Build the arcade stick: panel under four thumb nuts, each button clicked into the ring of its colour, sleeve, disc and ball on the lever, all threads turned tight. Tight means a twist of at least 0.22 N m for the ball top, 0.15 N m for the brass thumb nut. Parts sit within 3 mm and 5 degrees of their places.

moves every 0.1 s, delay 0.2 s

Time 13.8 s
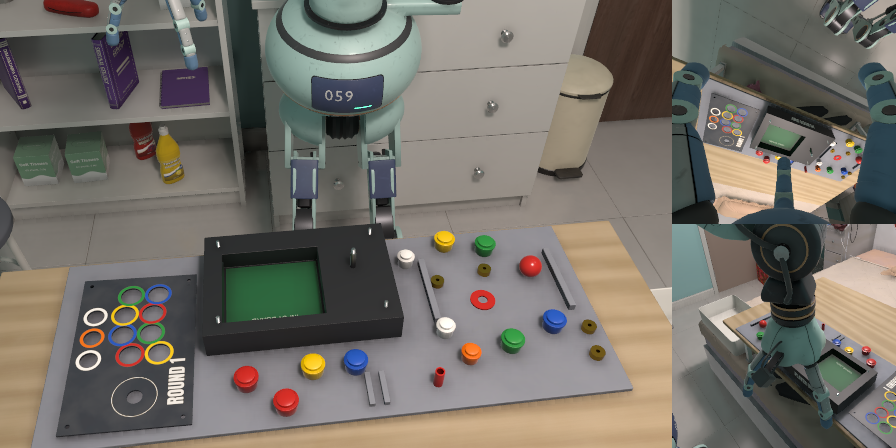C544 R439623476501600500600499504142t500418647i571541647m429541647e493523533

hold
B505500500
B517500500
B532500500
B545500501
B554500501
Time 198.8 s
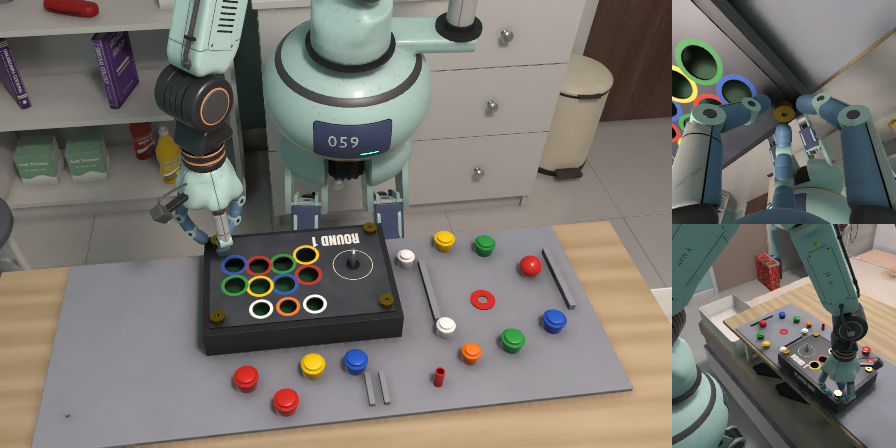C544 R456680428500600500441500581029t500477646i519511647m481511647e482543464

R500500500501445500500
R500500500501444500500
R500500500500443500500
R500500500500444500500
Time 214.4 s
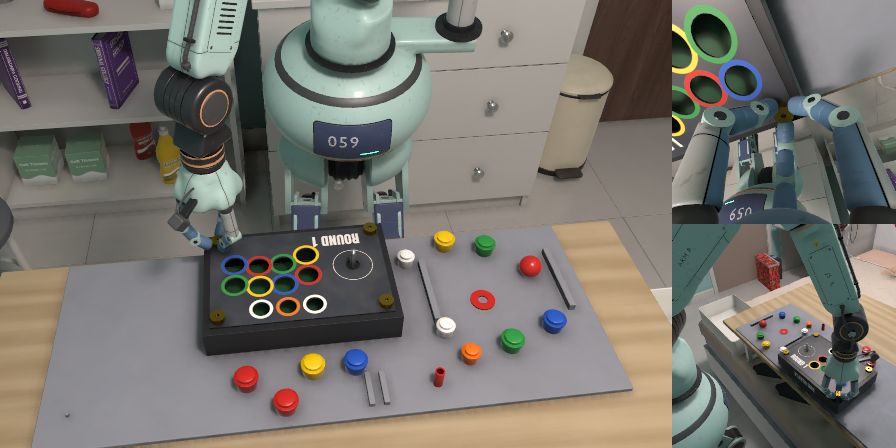C544 R456681428500600500438500578014t500485646i514505646m488510647e481543464

Ri483498492m509482492
Ri487493493m508482492
R500499499500501500500t500506498i494496497m505493497
Rt500501500i500501500m500501500
R501495499t500498500i502502500m498501500
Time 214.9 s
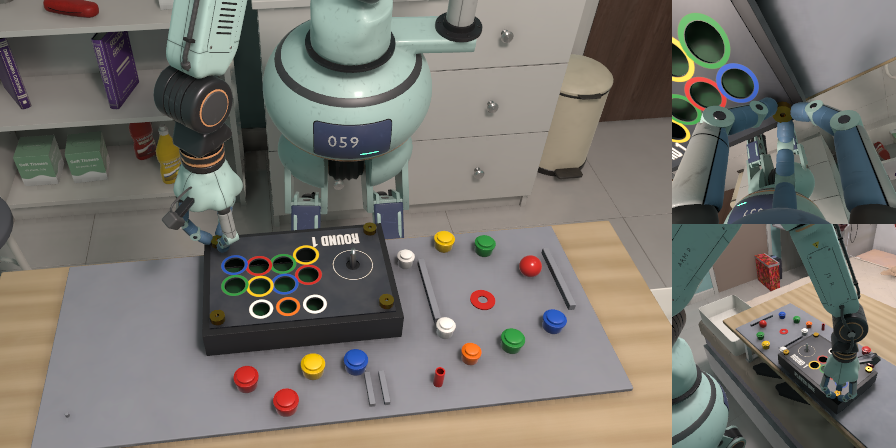C544 R456681428500600500439500580014t500484647i510510646m488509647e481543464

R501488500t500496500i503503500m496501500
R502485494500501500500t500489499i510504500m490504499
R504487483500504500500t500488500i513504501m487505500
R509492469500506500500i511502501m490504500
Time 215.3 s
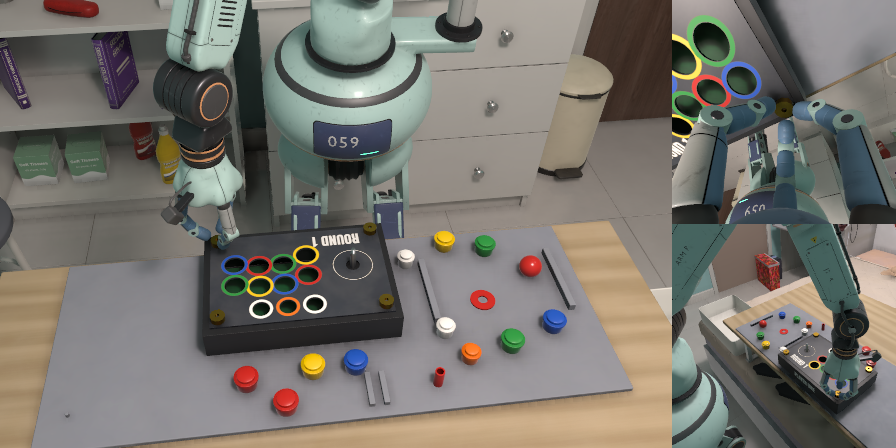C544 R456677428500600500440500580020t500481647i512513646m486511647e482542465

R513497455500507500500i507501500m494502500
R515500446500508500500t500499500
R516501443500509500500i502500500m499500500
R517501443499509500500
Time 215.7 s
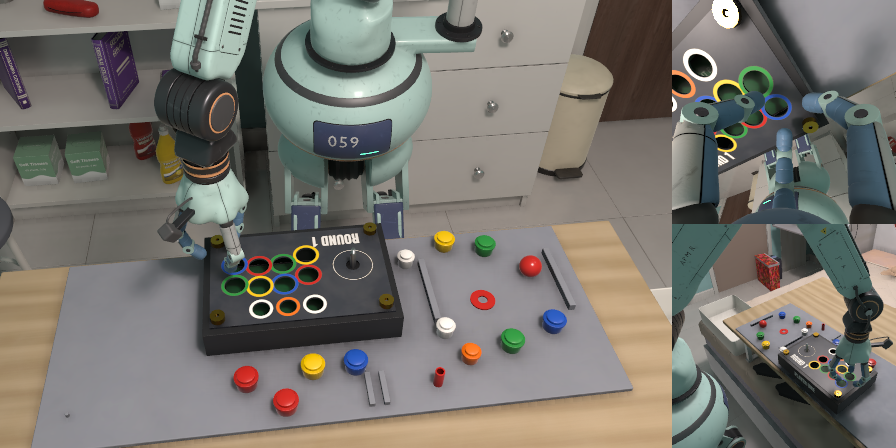C544 R461674410500600500449500586043t500470647i525515646m475515646e486545460

R516501443499509500500
R515506445499509500500
R514516451499509500500
R510523465499507500500
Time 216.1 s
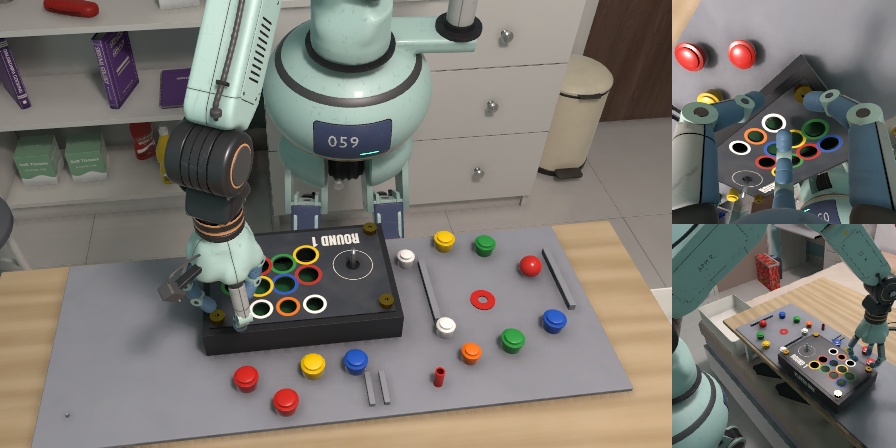C544 R467675388500600500460499592044t500470647i526515647m474515646e488554451

R505525482499505500500
R501519494
R500509499499501500500
hold
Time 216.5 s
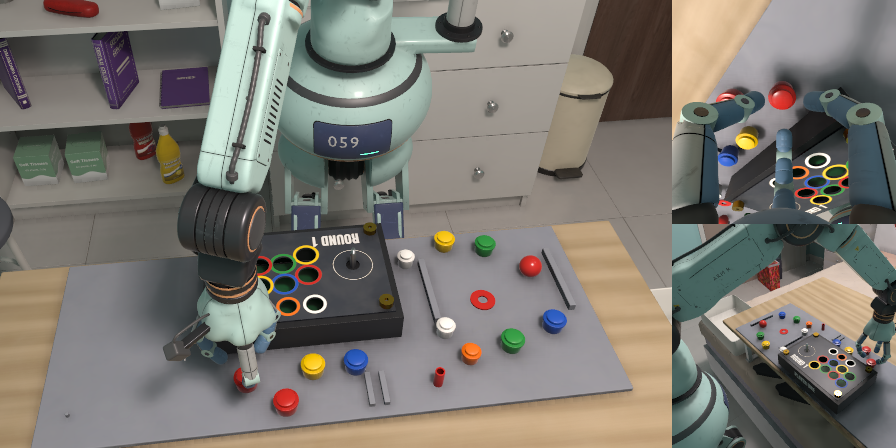C544 R471684375500600501469499595044t500470647i526515647m474515647e490567441

hold
hold
R500506500
R500512500
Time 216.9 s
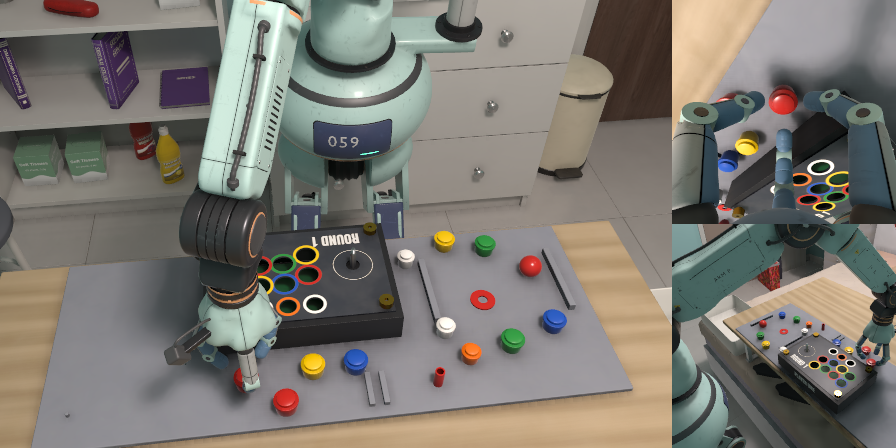C544 R471686375500600500469500595044t500470647i526515647m474515647e490569441

R501515500
R501512499
R500507500
hold
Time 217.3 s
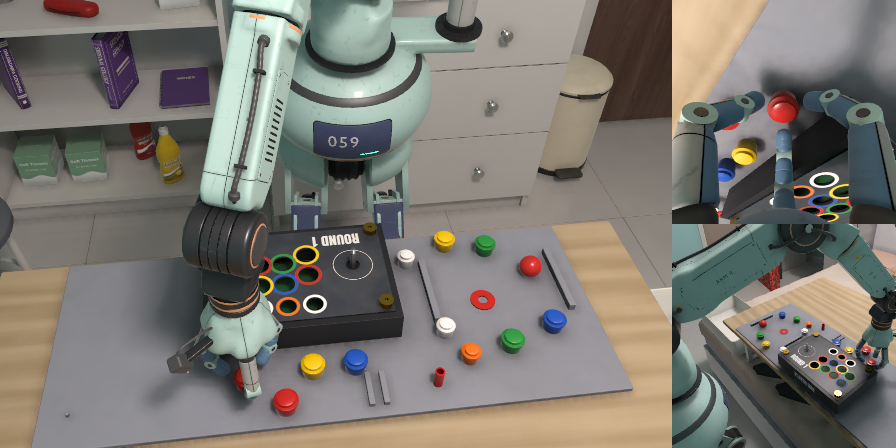C544 R471691375500600500469500595044t500470647i526515647m474515647e489572439

hold
R500500500
Rt500505500i496497500m504497500
hold
Rt500505500i496497500m504497500
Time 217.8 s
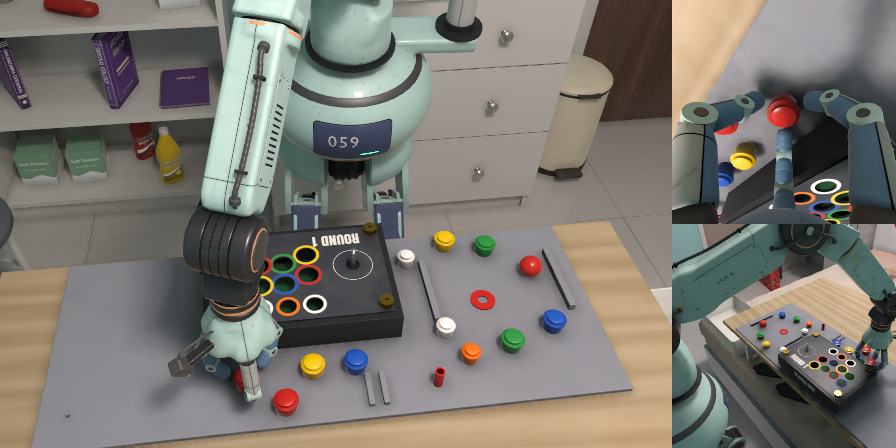C544 R471691375500600500469500595042t500471647i525515647m475515647e489572439

Rt500505500i496497500m504498500
Rt500505500i496497500m504498500
Rt500505500i496498500m504498500
Rt500502499i497499499m503498499
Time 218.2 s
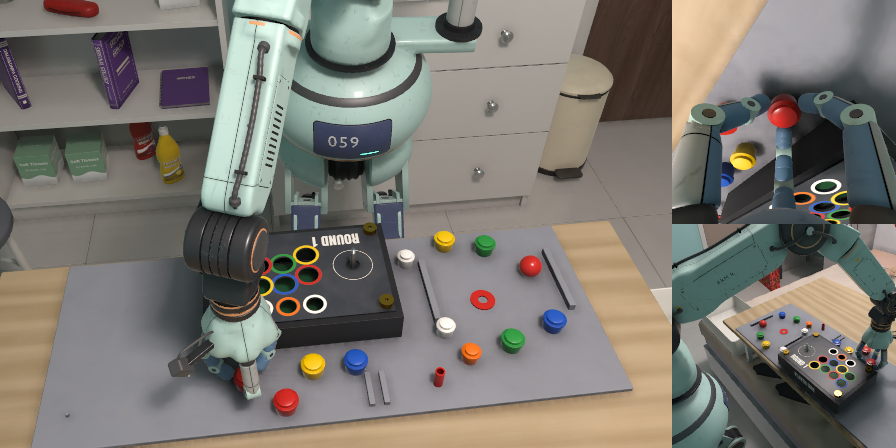C544 R471691375500600500469500595032t500477647i521512647m479512647e489572439

Rt500505498i493496497m507496497
Rt500508496i489494494m511494494
Ri489493494
R500498500i489494495
R501485501
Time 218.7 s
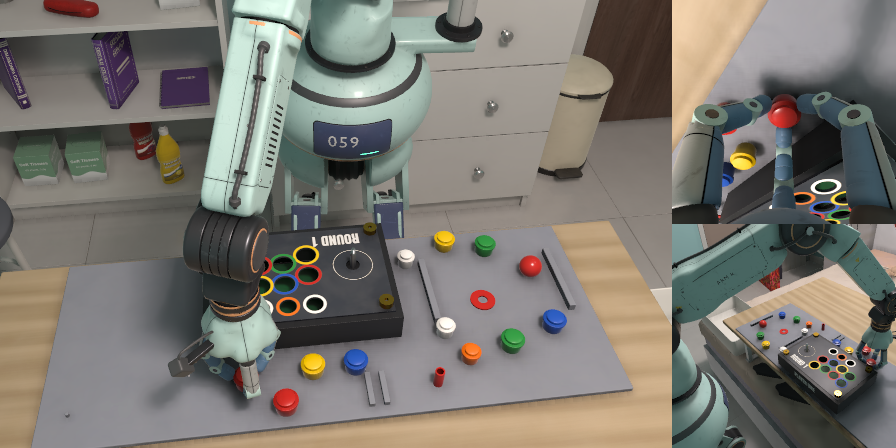C544 R471691375500600500469500595029t500478646i520511646m480511646e489572439

R502471504
R509464518
R518465534
R525475547
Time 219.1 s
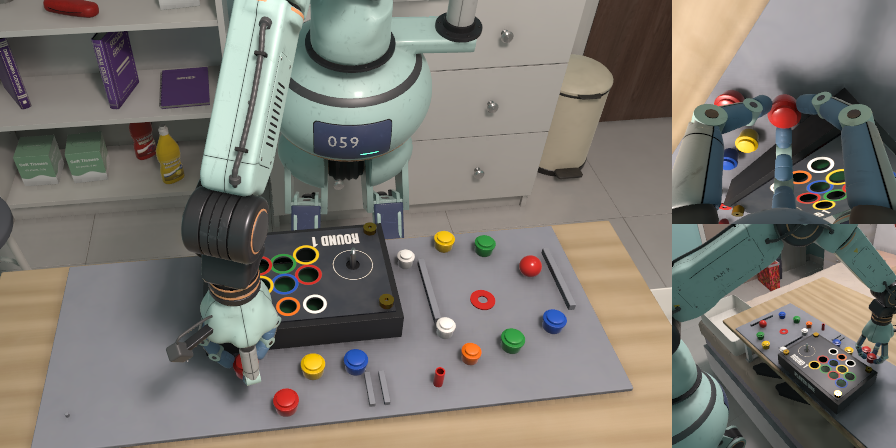C544 R472683376500600499469500595028t500478646i520511646m480511646e490568441

R529488554
R529495554501500499500
R527497552
R522500543
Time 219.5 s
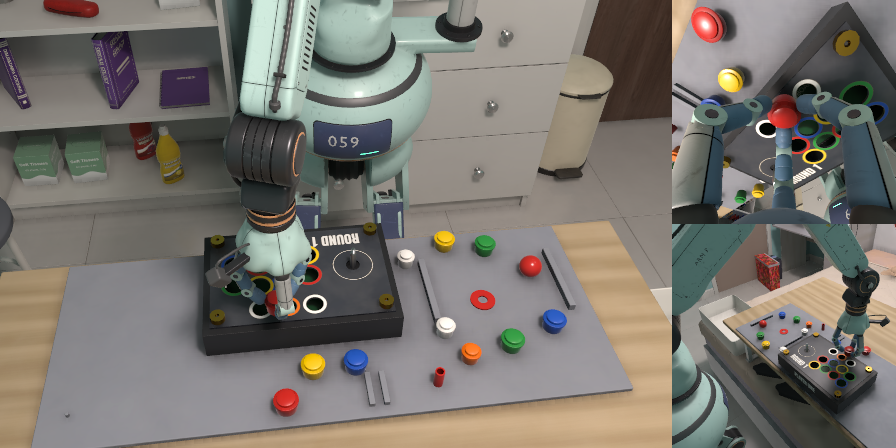C544 R483674397499600499469501595028t500478646i520511646m480511646e496549453

R515502529
R508502514
R502501504
hold
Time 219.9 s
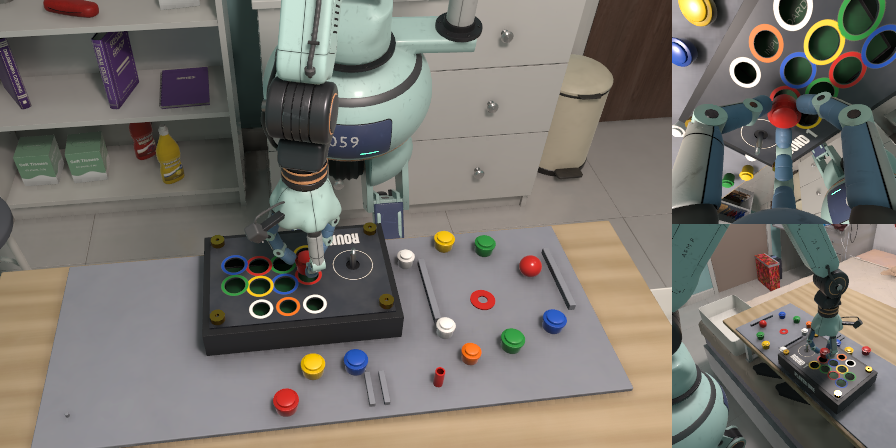C544 R491674413500600499469500595028t500478646i520511646m480511646e501540462

hold
R500506500499500501500
R500512500498500503500
R500514499
R500512499
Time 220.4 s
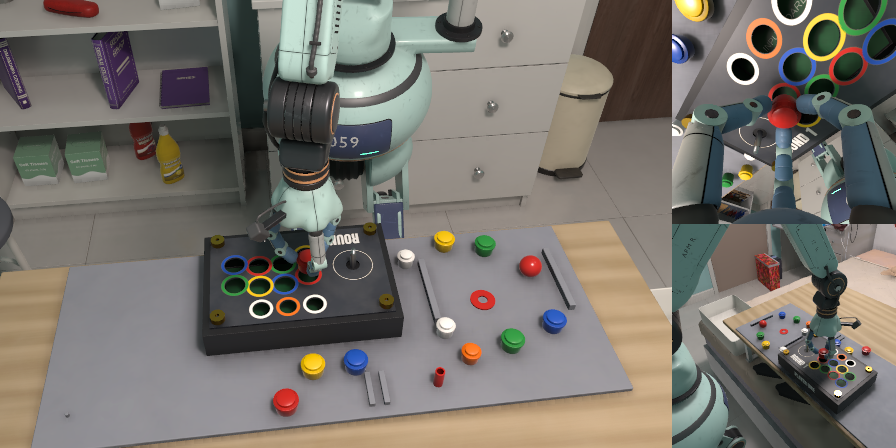C544 R491676414499600499469501595028t500478646i520511646m480511646e501541461

R500507500
R500502500
hold
hold
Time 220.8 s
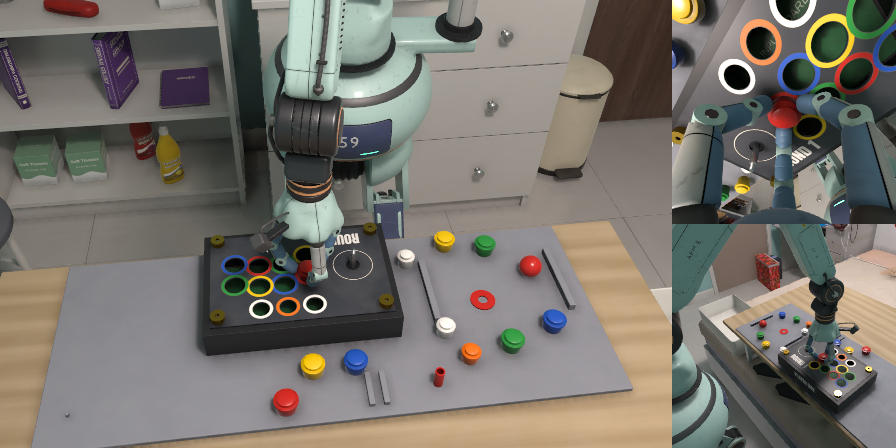C544 R491680413497600498469501595028t500478646i520511646m480511646e501543458

Rt500504498i494497498m505497498
Rt500501500i499500500m501500500
Rt500498500i502501500m498501500
Rt500496500i504502500m497502500
Rt500493500i505503500m495503500
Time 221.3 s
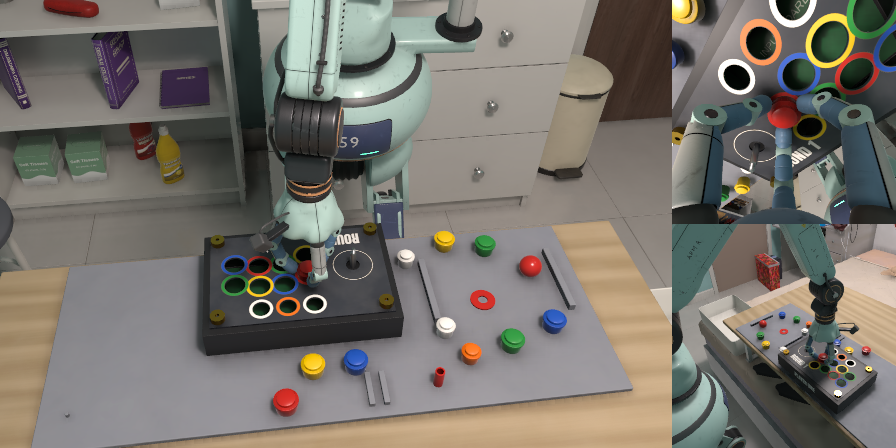C544 R491680413497600498469501595030t500478647i520512647m479512646e501543458

Rt500494500m495503500
Rm497502500
hold
R499497503
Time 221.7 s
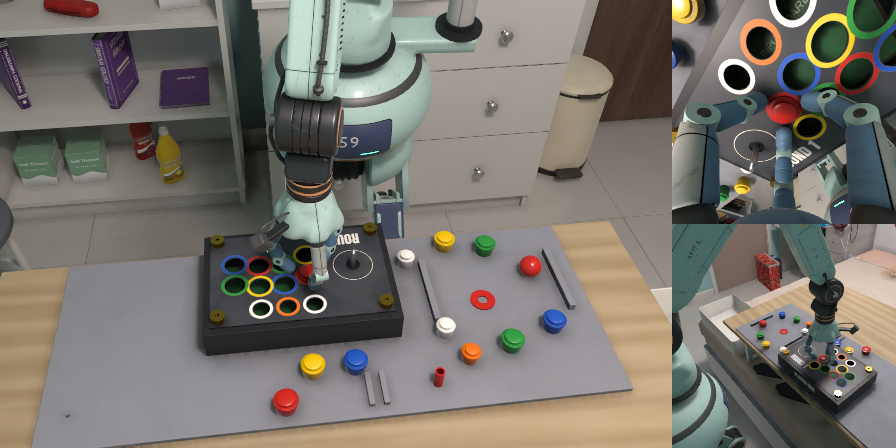C544 R491680413497600498469501595042t500471647i525514647m475514646e501543458

R497490508501500499500
R495490514501500498500
R494497518501500498500
R494505515
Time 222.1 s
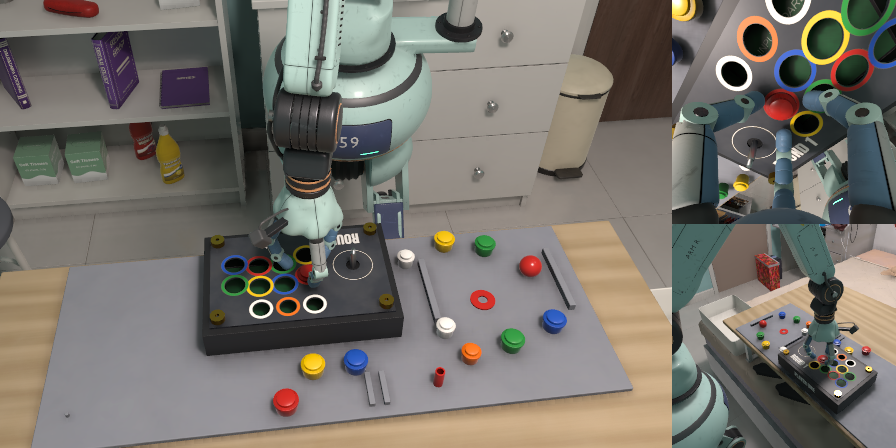C544 R490678415498600499469501595043t500470646i526515647m474515646e500541462

R497512507
R500515502501500500500
R500518502
R500518503
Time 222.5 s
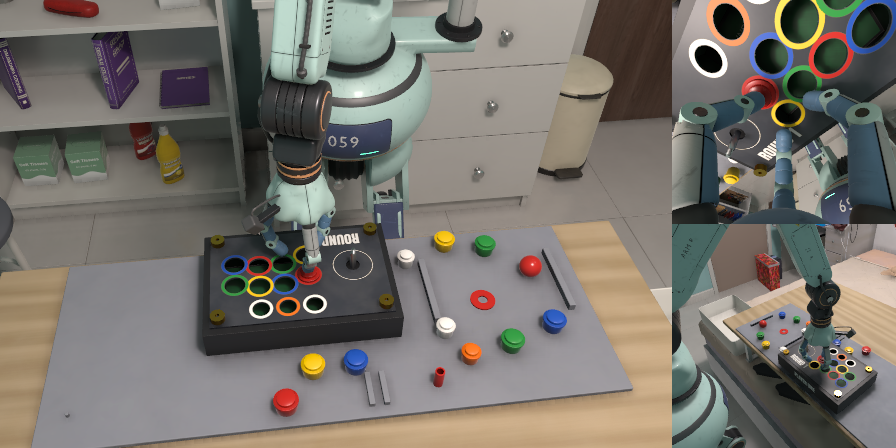C544 R489679420500600498469502595043t500471645i526515647m474515646e499541462

Rt500496504
Rt500495505
Rt500495506
Rt500494506
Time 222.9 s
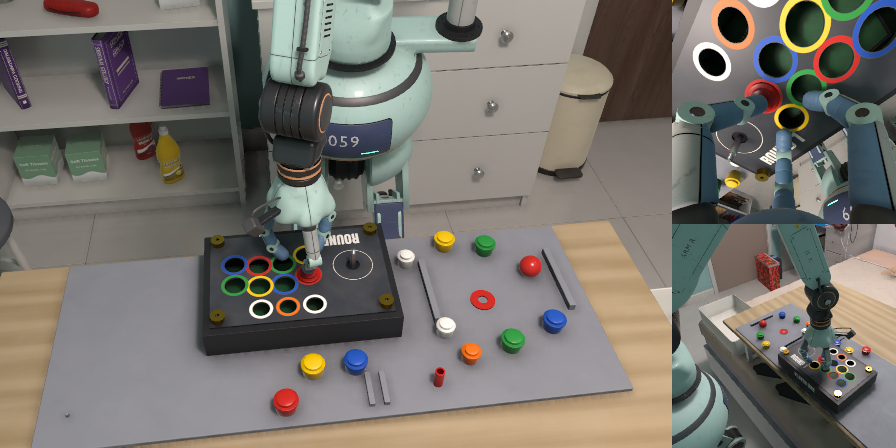C544 R489680419501600496469504595041t500473643i526515647m474515646e499541461

R499510504t500493506
R499499504t500493506
R500492497t500493505
R502489484504501501500
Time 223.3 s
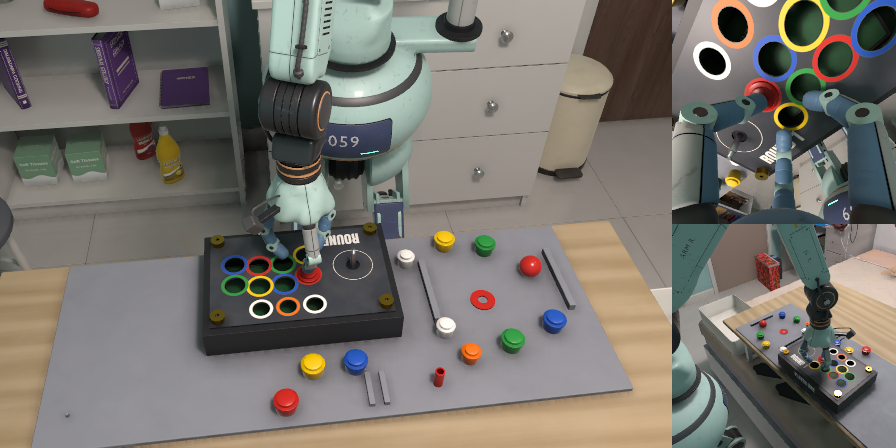C544 R489679420501600496469504595043t500471646i526515647m474515646e499540463

R504490469502503501500t500502499
R506496455501504500500t500504497
R507499445500504500500t500504497
R507501443500504500500t500502498
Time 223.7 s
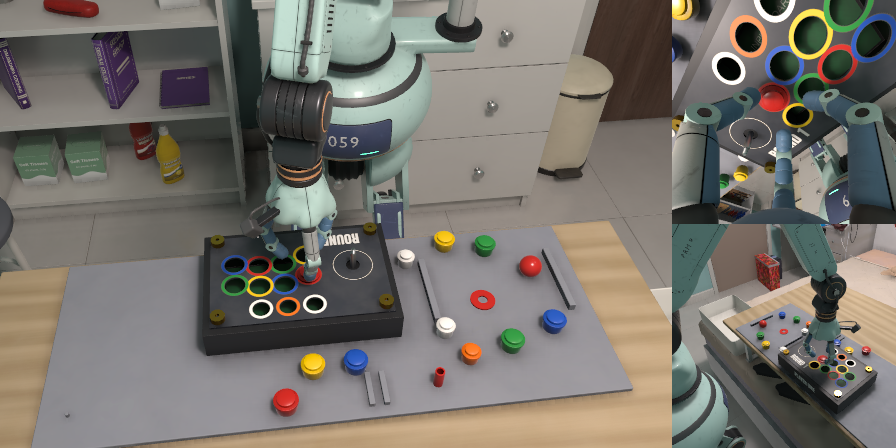C544 R490675411500600500472500596046t500467650i526515647m474515646e500543459

R507506446500504500500
R506516452499504500500
R504523465499504500500
R502525482
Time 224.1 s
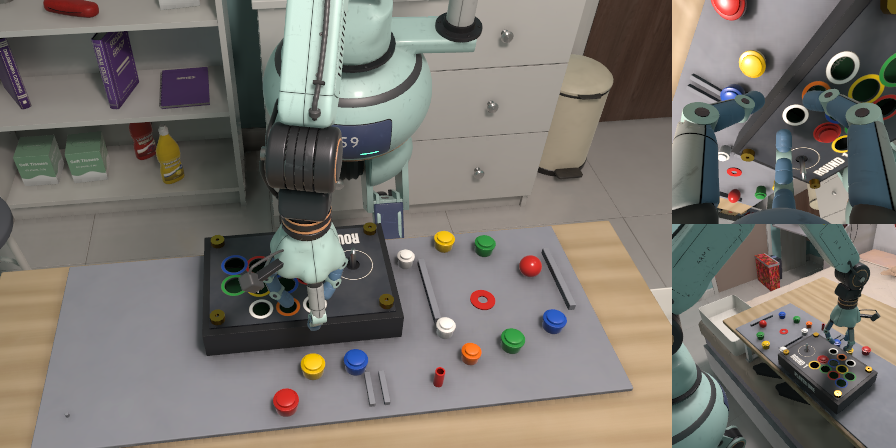C544 R492676390500600501477499597044t500470647i526515647m474515646e501552450

R500518494499501500500
R500508499
R500502500
hold
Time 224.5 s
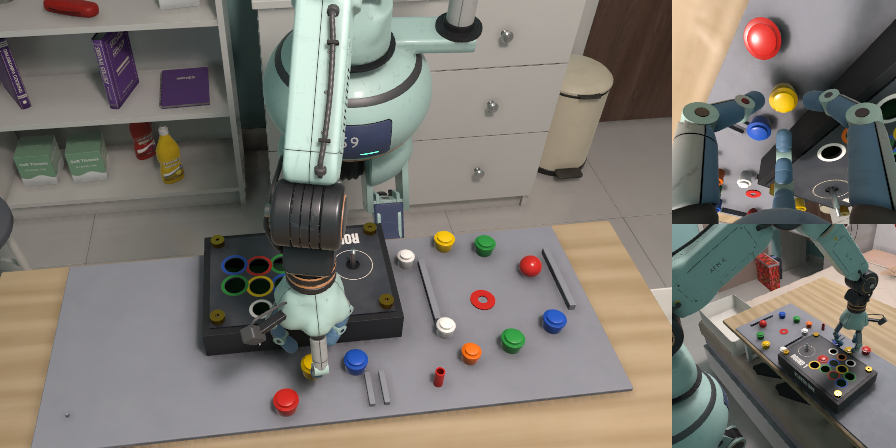C544 R493686380500600501480499598044t500470647i526515647m474515646e501563442

hold
R500506500
R500512500
R500514500
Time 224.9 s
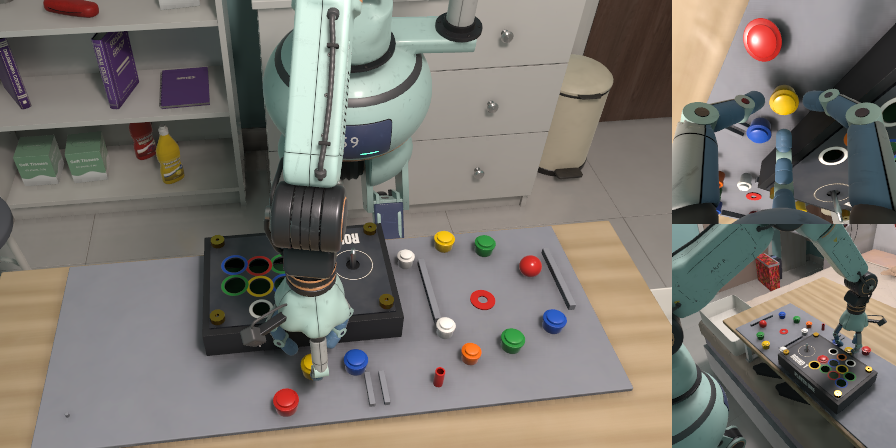C544 R493686380500600500480500598044t500470647i526515647m474515646e501563442

R499512500
R499507500
hold
hold
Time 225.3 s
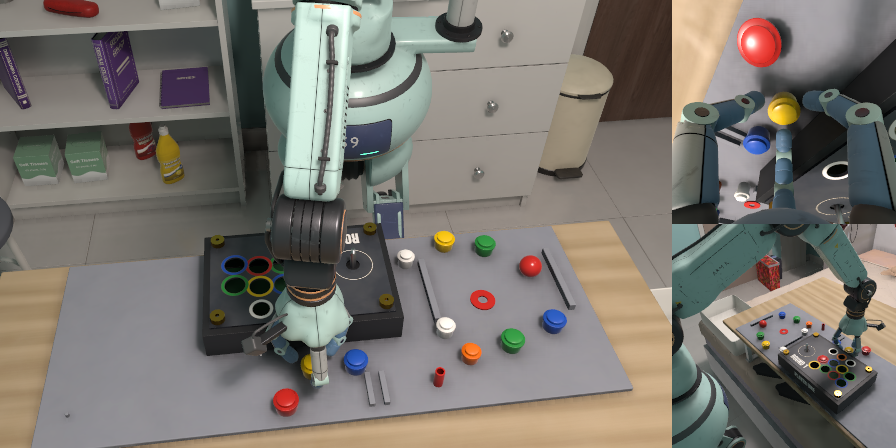C544 R493691380500600500480500598044t500470647i526515647m474515646e501566440

hold
Rt500506500i495497500m504498501
hold
Rt500506500m504498500
Rt500506500i495497500m505497500
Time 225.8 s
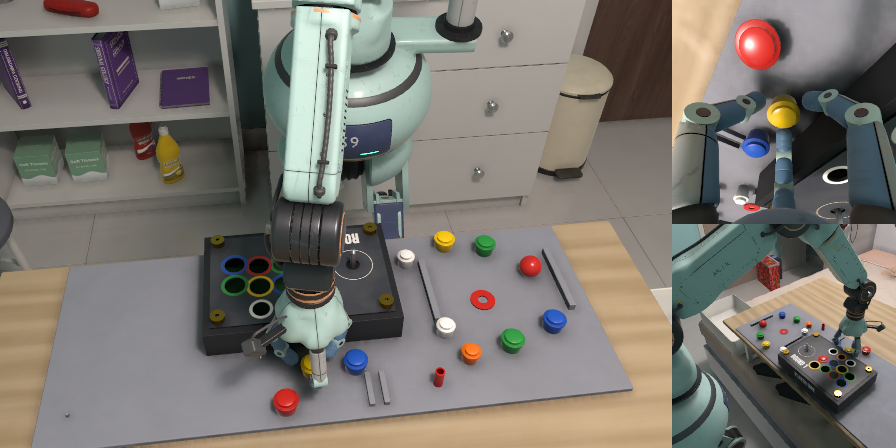C544 R493691380500600500480500598037t500474647i523513647m476514647e501566440

Rt500506500i495497500m505497500
Rt500503500i495497500m502499500
Rt500503498i495498498m505497498
Rt500507496i491495495m509495495
Rt500510495i488493493m513493493
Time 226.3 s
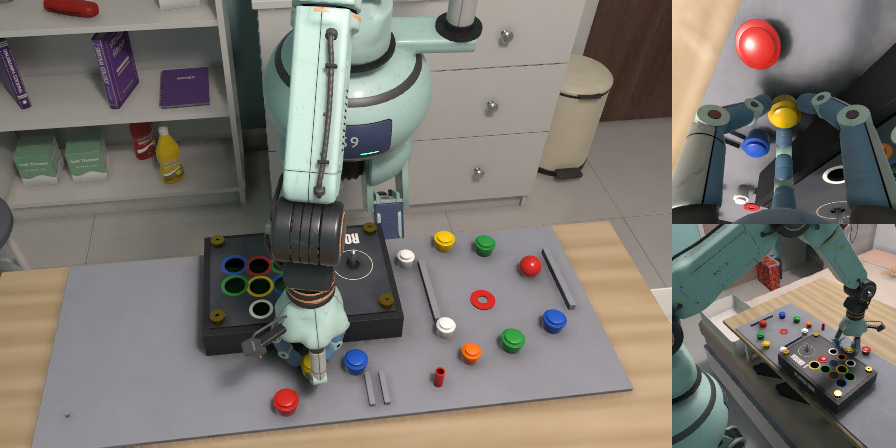C544 R493691380500600500480500598030t500478648i520511648m479512648e501566440

Rm512493494
R500493500500498500500
R500481500500492500500i489494495m511494495
R500468505500487500500
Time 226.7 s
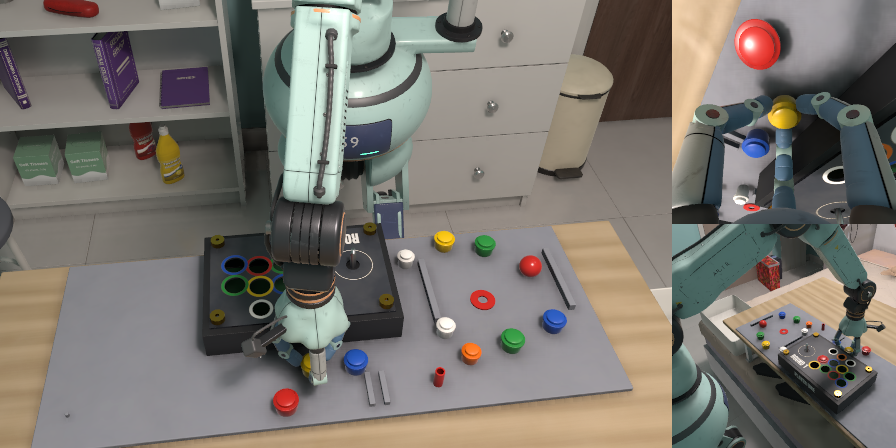C544 R493691380500600500480500598028t500479646i519511646m480512646e501566440

R499457513500484500500
R498460526500481500500
R497474542501479500500
R496488553501479500500
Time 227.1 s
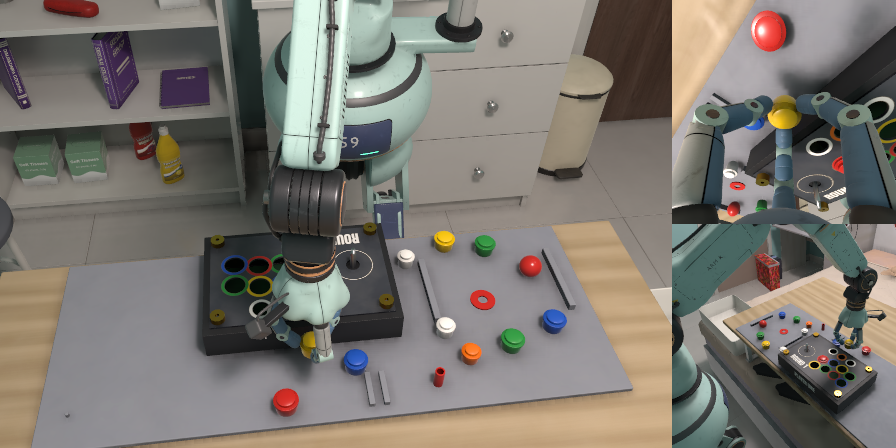C544 R493676384500600499461501592028t500479646i519511646m480512646e501553449

R495494557501479500500
R495497557501480500500
R495499555501481500500
R496504544501484500500
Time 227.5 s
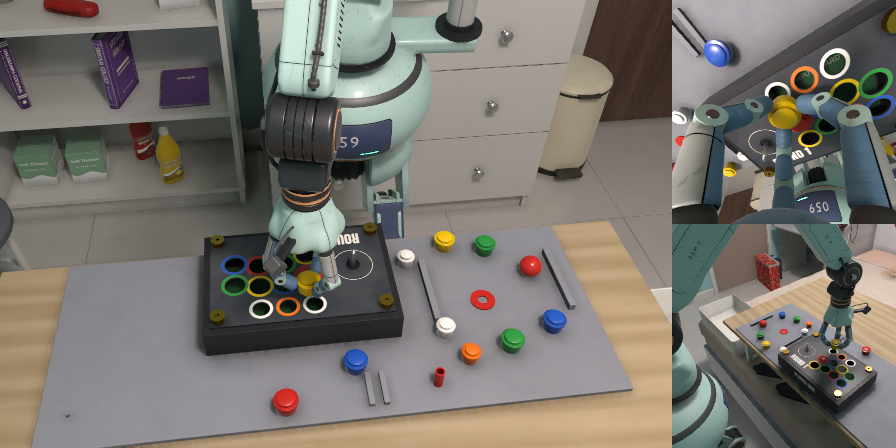C544 R491671407500600500434500575028t500479646i519511646m480512646e501540462

R498510528501488500500
R499511514501493500500
hold
R500502501
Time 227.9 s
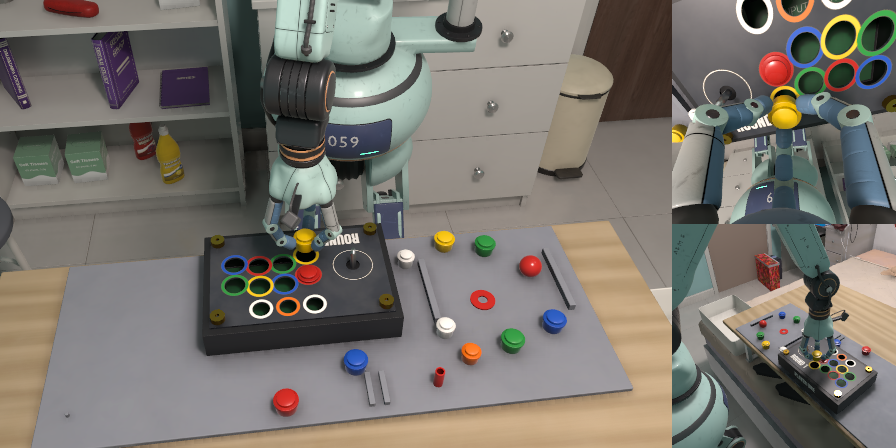C544 R490673422500600500420500561028t500479646i519511646m480512646e500537467

hold
hold
R500506499
R500512498
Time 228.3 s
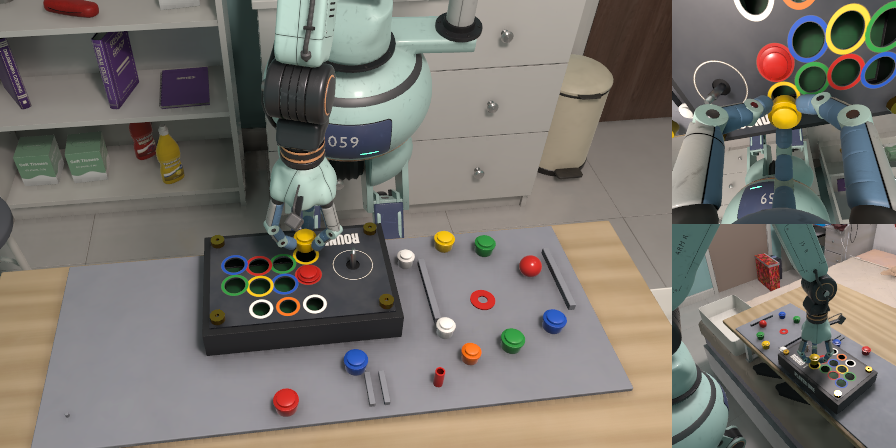C544 R490675424500600500419500559028t500479646i519511646m480512646e500537466

R500514498
R501512499
R501508500
hold
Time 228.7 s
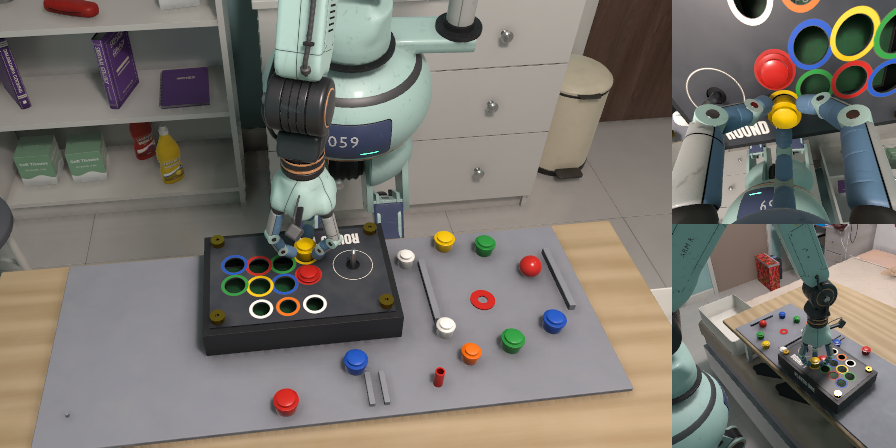C544 R490679423500600501419500559028t500479646i519511646m480512646e499540463

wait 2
Rt500504499i494497498m506497498
Rt500499500i499500500m501500500
Rt500498500i502501500m498501500
Rt500496500i503502500m496502500
